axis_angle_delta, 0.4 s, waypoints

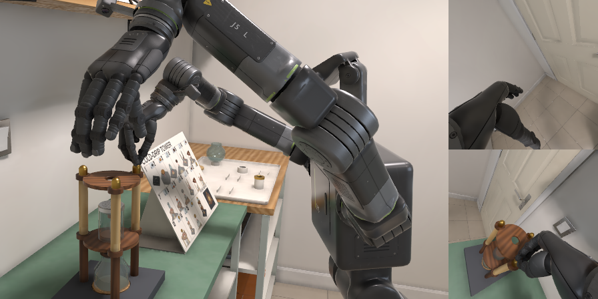R 552 38 319, 5 1 -100, 89 46 5, 0, tips 15 42 124, 24 50 125, 6 49 125, -10 41 61, -21 40 55. L 518 482 467, 0 0 -100, -47 -88 0, 96, tips 15 12 123, 21 -106 124, 4 -106 125, -13 -107 122, -28 -104 102. Base. Camera 404 1073 597, -5 -97 -23, -100 4 6

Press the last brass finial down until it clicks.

right position: 0.1 0.0 -0.1; rotation: 0.34 0.94 0.09 0.3; thumb: 0.1 0.6 -0.2; index: -0.1 -0.3 -0.1; middle: 0.0 -0.3 -0.1; ring: 0.0 0.1 0.0; little: 0.0 -0.1 -0.1
left position: 0.2 0.0 -0.1; rotation: 0.06 0.98 0.21 0.1
base: 0.0 0.0 0.0
